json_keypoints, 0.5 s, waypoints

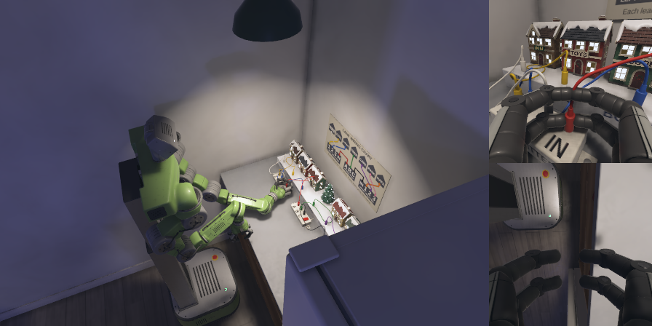R 289 -157 49, 1 0 -100, 100 0 1, 20, tips 19 -18 131, 18 18 131, -18 19 131, -18 -19 131. L 690 81 65, 87 49 -9, 49 -87 3, 0, tips 18 5 129, 18 -4 129, -18 -11 129, -18 11 129. Base. Camera 77 -1041 1532, 21 67 -71, 93 -36 -7
{"right": {"points": [288.2, -156.9, 169.3, 268.7, -157.2, 49.2, 309.1, -157.3, 49.5], "thumb": [18.8, -18.2, 130.8], "index": [18.4, 18.2, 130.8], "middle": [-18.4, 18.6, 130.9], "ring": [-18.4, -18.9, 130.6]}, "left": {"points": [585.6, 22.4, 75.0, 694.6, 72.5, 64.8, 684.7, 89.9, 64.2], "thumb": [18.4, 5.4, 128.6], "index": [18.4, -3.8, 128.8], "middle": [-18.4, -11.2, 128.9], "ring": [-18.4, 10.5, 128.6]}, "base": [0.0, 0.0, 0.000]}

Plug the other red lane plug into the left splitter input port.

{"right": {"points": [292.1, -157.4, 168.3, 272.2, -157.7, 48.3, 312.5, -157.9, 48.4], "index": [18.4, 18.1, 130.9], "middle": [-18.4, 19.2, 131.0], "ring": [-18.4, -18.7, 130.5]}, "left": {"points": [584.7, 23.2, 73.9, 693.5, 73.4, 62.1, 683.4, 91.0, 61.7], "thumb": [18.7, -10.8, 116.8], "index": [18.4, 21.5, 107.2], "middle": [-18.4, 15.4, 109.2], "ring": [-18.4, -15.3, 108.7]}, "base": [0.0, 0.8, -0.001]}
